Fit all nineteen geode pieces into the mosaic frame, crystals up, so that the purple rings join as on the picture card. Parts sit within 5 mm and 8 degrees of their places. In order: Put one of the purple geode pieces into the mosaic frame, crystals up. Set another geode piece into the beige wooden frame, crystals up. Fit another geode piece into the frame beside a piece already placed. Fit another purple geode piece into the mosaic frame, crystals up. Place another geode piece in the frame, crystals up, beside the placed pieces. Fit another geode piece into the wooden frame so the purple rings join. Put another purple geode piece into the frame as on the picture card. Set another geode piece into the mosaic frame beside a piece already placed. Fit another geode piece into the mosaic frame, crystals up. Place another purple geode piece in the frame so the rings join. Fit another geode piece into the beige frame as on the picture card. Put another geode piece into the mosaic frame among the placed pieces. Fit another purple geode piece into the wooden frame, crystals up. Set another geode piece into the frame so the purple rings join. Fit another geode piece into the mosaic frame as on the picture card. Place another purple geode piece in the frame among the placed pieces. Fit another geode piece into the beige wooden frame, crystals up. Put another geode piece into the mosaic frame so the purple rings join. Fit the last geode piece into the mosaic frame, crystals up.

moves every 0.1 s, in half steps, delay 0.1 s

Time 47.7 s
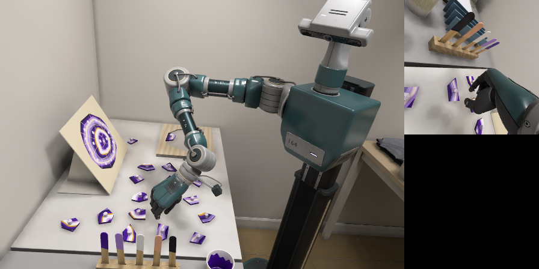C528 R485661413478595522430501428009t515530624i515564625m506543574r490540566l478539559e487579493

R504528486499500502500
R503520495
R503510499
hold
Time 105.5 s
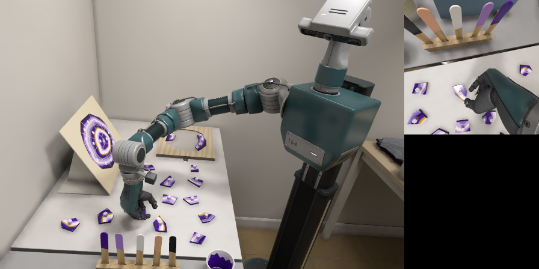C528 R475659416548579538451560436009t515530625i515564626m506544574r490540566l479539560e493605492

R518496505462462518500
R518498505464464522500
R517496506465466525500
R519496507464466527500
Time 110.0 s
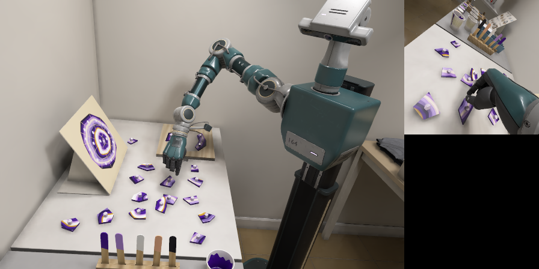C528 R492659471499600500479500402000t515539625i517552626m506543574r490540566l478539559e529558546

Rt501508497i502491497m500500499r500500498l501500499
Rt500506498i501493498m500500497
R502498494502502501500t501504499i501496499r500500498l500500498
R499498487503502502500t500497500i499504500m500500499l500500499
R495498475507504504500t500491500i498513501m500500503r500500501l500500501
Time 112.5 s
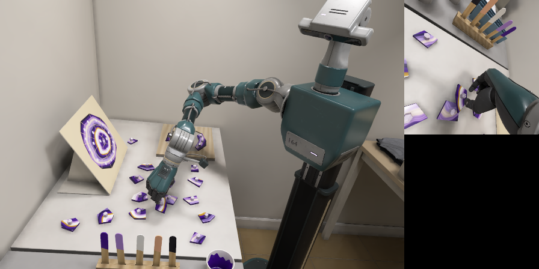C528 R480666439493597522459517411009t515530625i515564625m506543574r490540566l479539560e510597529

R499508502489506476500t500504500i500498500
R503518502494504487500t500506500i500496500
R505526503t500506500i500496500
R507522504t500506500i500495500
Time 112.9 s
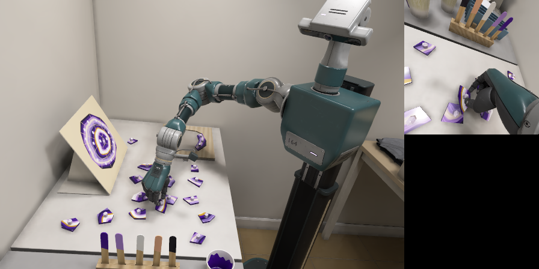C528 R480669440508599515458517411004t515534625i516561625m506543574r490540566l479539560e510597529

R505512503t500500499i500495500
Rt501504499i501496499r500500499
R503502499t501509497i501492497m500500497r500500497l500500498
Rt502514496i502490496l501500497
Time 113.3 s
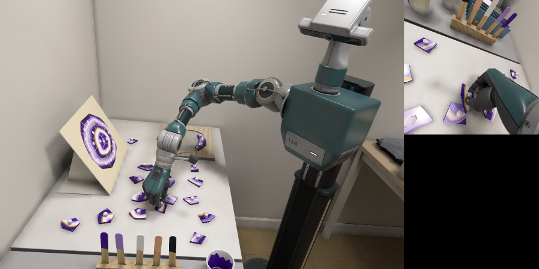C528 R480671440508599515458517411002t515534625i516559626m506543574r490540566l479539560e510597529

Rt501514495m500500497r500500497
Ri502489496m500500497r500500497l501501497
Rt501513496m500500497r500500497
R503498499m500500497r500500497l500500498
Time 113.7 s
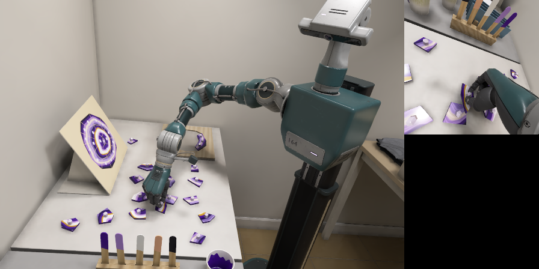C528 R480671440508599515458517411000t515536624i516558625m507544570r490540562l479540556e510598529

R503482499m500500497r500500497l500500498
R503462499
R504444505m500500497r500501497l500501498
R506438513
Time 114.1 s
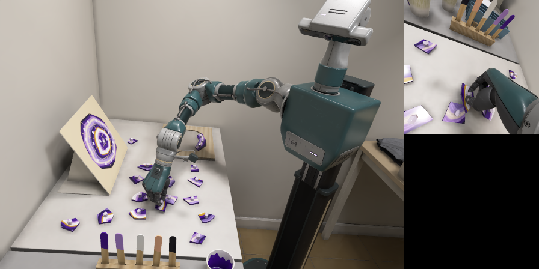C528 R481667440508599515458517411000t515536624i516559625m507544567r490540559l479540553e511594531

R511452538499500502500m500500497l500501498
R518474564
R526490593497500501500m500501498r499501499l500501499
R528498611494502501500
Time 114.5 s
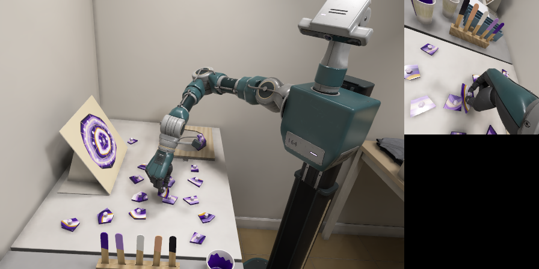C528 R483659450507599514458516411000t515536624i516559625m507544564r490541557l478541551e516577539

R532500620
R534502622496502502500r500502499
R531500615e556408512
R526500607496502502500e569452526
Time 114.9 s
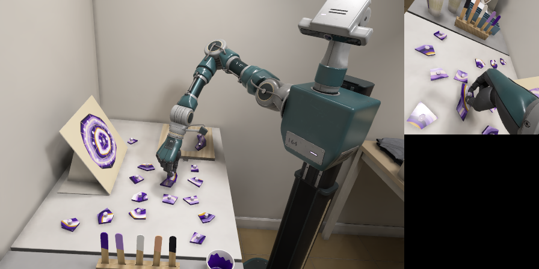C528 R489659475506599511456513411000t515536624i516559625m507545563r490542556l478542551e528551544

R526500604e583488537
R528500608497500501500
R530498612497500501500
R532498616496500502500
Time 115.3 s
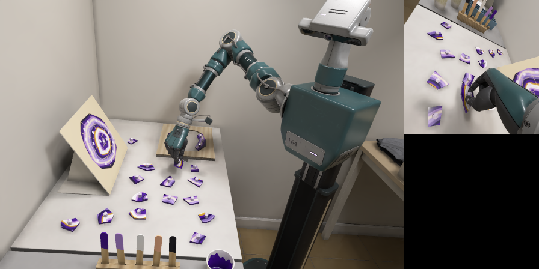C528 R494659498505600508454510412000t515536624i516559625m507545563r490543556l478542551e547551552

R532500620496500502500
R531500622494500501500
R530500624
R530498624497500501500
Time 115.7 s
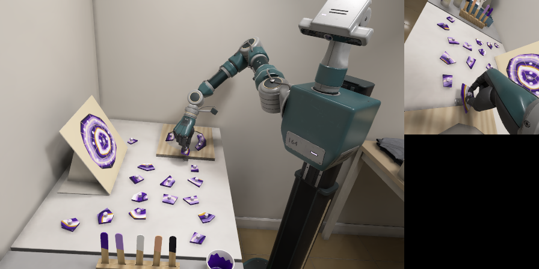C528 R500659524504600504453505412000t515536624i516559625m507545563r490543556l478542551e568558557

R530498624497502501500
R528498623497502501500
R526502614499502502500e517534504
R523508598499500502500e502534504
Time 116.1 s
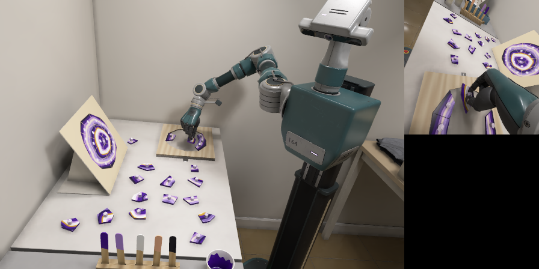C528 R506659550503600501452502412000t515536624i516559625m507545563r490543556l478542551e578564557

R516518575499500502500e491532503
R509528546
R505530522
R501526506e492530502
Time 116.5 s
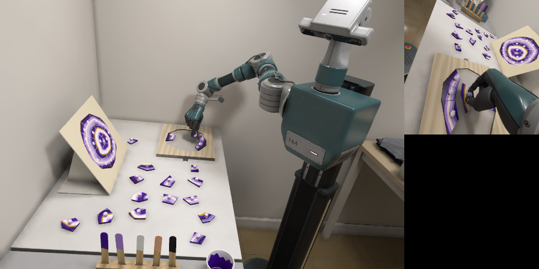C528 R509663564502600500452501412000t515536624i516559625m507545563r490543556l478542551e577569558

R500516500e496528502
R499506497e496514500
Re494506501
hold
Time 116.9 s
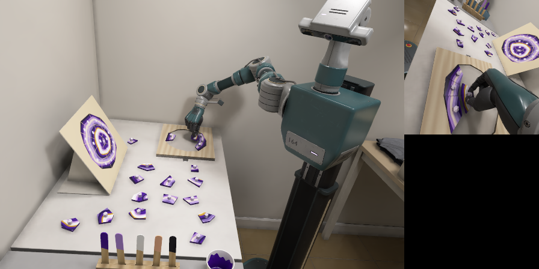C528 R509667565502600500452501412000t515536624i516559625m507545563r490543556l478542551e577573558

hold
hold
R499500497
R498500496
R496500495
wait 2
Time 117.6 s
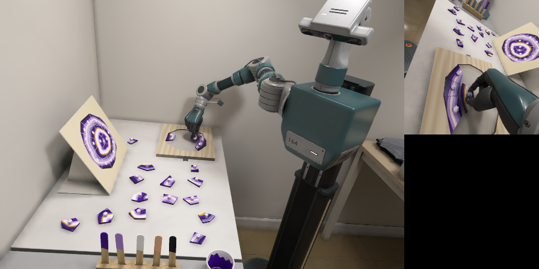C528 R509668564502600500452501412000t515536624i516559625m507545563r490543556l478542551e576573558

hold
R502500497500502500500
R503504495501506498500t503512496
R503508495503508499500
R500510496
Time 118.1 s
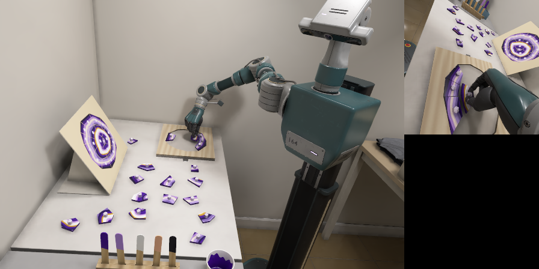C528 R509668564503600500450502413000t516536624i516559625m507545563r490543556l478542551e577573558

R499510497
R501508498
R503508499
R504506498
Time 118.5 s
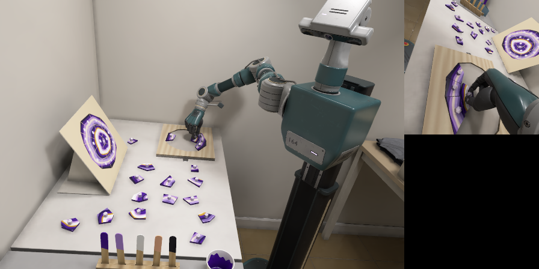C528 R510671564502600501449502414000t516536624i516559625m507545563r490543556l478542551e577575558

R503504499
hold
R499498497
hold
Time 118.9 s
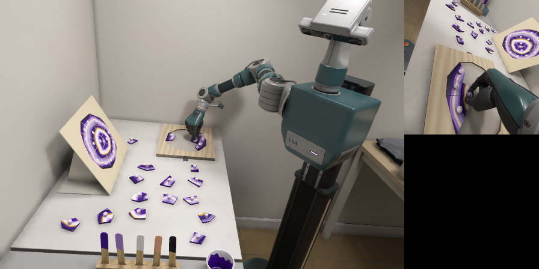C528 R510671564502600501449502414001t516536624i516559625m507545563r490543556l478542551e577575558

Rt501512496
hold
hold
hold
hold
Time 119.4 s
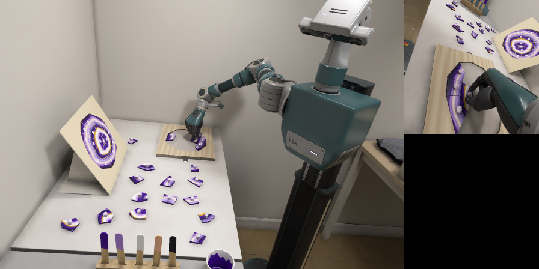C528 R510671564502600501449502414000t516536624i516559625m507545563r490543556l478542551e577575558

R499500497
R499502497
R499504497
hold
R499504497
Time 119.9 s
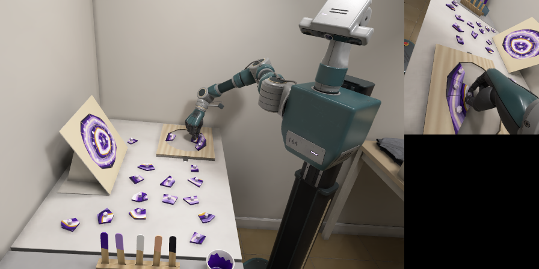C528 R510671564502600501449502414001t516536624i516558625m507545563r490543556l478542551e577575558

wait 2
Rt500509498i501492498
R501502498t500503499i500498499
R501500498t500499500i500501500
R501498498t500499500i500502500
R499496497t500498500i500502500
R499492497t500498500i500502500
R499478497t500497500i499503500
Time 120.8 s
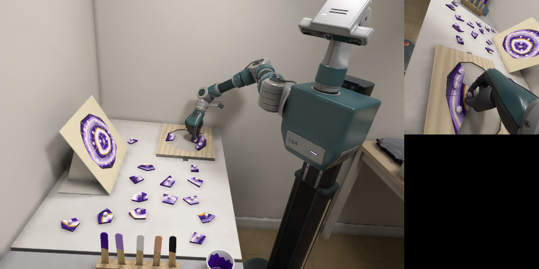C528 R510671565502600501449502414004t516534625i516560625m507545563r490543556l478542551e577575558

R500466496t500497500m500500502r500499502l500499501
R499454490500496500500m500499505r500496503l500500503
R496450481501492498500m500499504r500499505l500499503
R490464456501480498500m500499507r500499503l501498506
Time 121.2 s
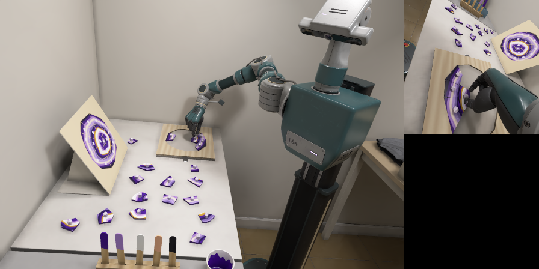C528 R510663564502600501450502413009t515530625i515563625m507544566r490541558l478541553e579569558

R486482429500468500500r500501505
R478494400498454499500m499500505r500499505l500500503e456488502
R475498384498446499500r500499505l500500502
R474500371498442499500m500500502r500500502
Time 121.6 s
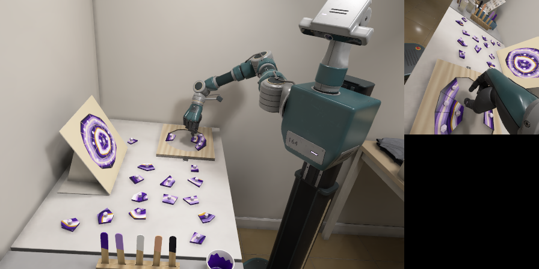C528 R506659548502600502474503403009t515530625i515564625m506543572r490540564l478540558e572566558

R474498371498440499500r500500501
R476498371498440499500
R475500372498440499500l501500501
R474500371498440499500
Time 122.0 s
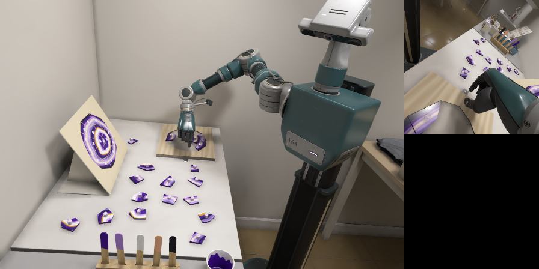C528 R502659525502600502512502401008t515530625i515564625m507543574r490540566l478539559e560567557

R474500371497440501500
R476500371497440501500
R476498371497442501500
R476498371498442499500
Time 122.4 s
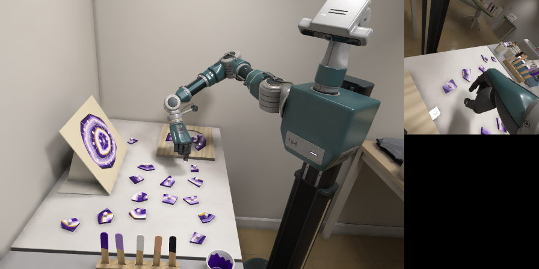C528 R496659495501600502558501419008t515530625i515564625m507543574r490540566l479539560e532572549

R476498371499440502500
R475500372499440502500
R477500376497442501500
R482504388497448501500e407522400
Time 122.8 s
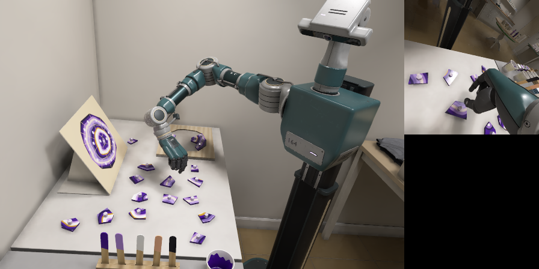C528 R490659468500600502587501450008t515530625i515564625m507543574r490540566l479539560e508579531

R487512406497456501500e428518409
R493522436497470501500e452512431
R497528465499484502500e471514453
R499526487
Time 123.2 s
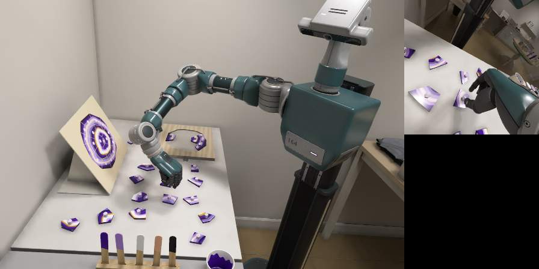C528 R487663451500600500597500477008t515530625i515564625m507543574r490540566l479539560e497582516

R502520497500498500500
R503510499
R503504499
hold
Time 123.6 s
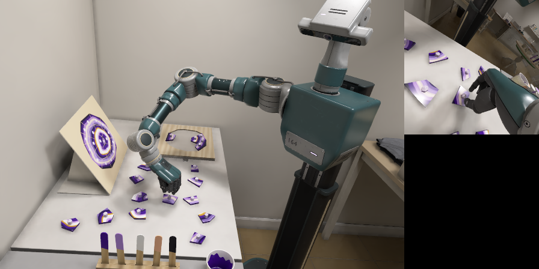C528 R486666450500600500598500478008t515530625i515564625m507543574r490540566l479539560e496583514

hold
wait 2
R504498500
R506498502
hold
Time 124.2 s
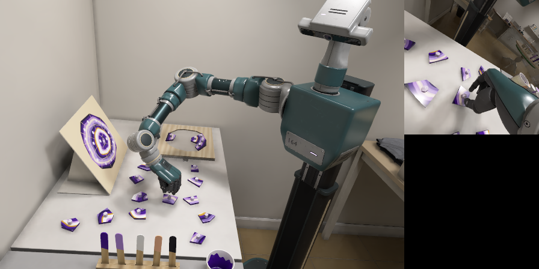C528 R487666450500600500598500478008t515530625i515564625m507543574r490540566l479539560e496583515

hold
hold
R503510502500502500500
R503522502500504500500t499504500i500498500
R504528500t500506499i501496500
